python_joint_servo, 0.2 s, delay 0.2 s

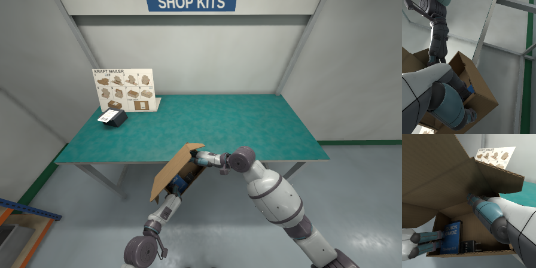R joints 27 28 -28 124 55 -67 12, 478 30 849, -27 47 -84, 78 62 9, 34, tips 72 128 92, 37 177 119, 7 187 129. L joints -21 6 -5 129 42 -13 -82, 422 147 764, 76 19 -62, -55 69 -46, 4, tips 22 -42 153, 30 -66 155, 6 -66 154. Torso joints 492. Base. Head 0 48. Camera 187 0 1457, 67 0 -74, 0 -100 0
right.servo_j([0.477, 0.485, -0.489, 2.160, 0.964, -1.173, 0.215])
right.gripper.move(0.034)
right.move_thumb(0.072, 0.128, 0.092)
right.move_index(0.037, 0.177, 0.119)
right.move_middle(0.007, 0.187, 0.129)
left.servo_j([-0.362, 0.102, -0.087, 2.257, 0.727, -0.221, -1.429])
left.gripper.move(0.004)
left.move_thumb(0.022, -0.042, 0.153)
left.move_index(0.030, -0.066, 0.155)
left.move_middle(0.006, -0.066, 0.154)
torso.move(0.492)
base.move(0.000, 0.000, 0.000)
head.move(0.000, 0.836)

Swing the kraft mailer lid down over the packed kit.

right.servo_j([0.484, 0.478, -0.478, 2.151, 0.985, -1.185, 0.243])
right.gripper.move(0.035)
right.move_index(0.037, 0.178, 0.119)
right.move_middle(0.007, 0.191, 0.124)
left.servo_j([-0.346, 0.077, -0.054, 2.287, 0.701, -0.329, -1.414])
left.gripper.move(0.000)
left.move_thumb(0.024, -0.064, 0.145)
left.move_index(0.029, -0.050, 0.148)
left.move_middle(0.007, -0.060, 0.151)
head.move(0.000, 0.834)
